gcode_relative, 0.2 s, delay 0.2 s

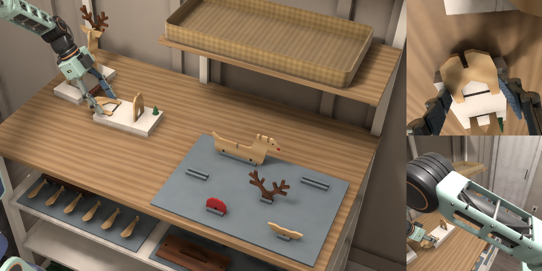R 602 -163 869, -5 -52 -85, 99 -10 0, 75. Base. Camera -800 -861 2085, 72 19 -67, 25 -97 0

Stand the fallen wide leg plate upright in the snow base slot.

G91 G1 X0.3 Y0.1 Z5.0 A0.0 B0.0 C0.0 S65.2
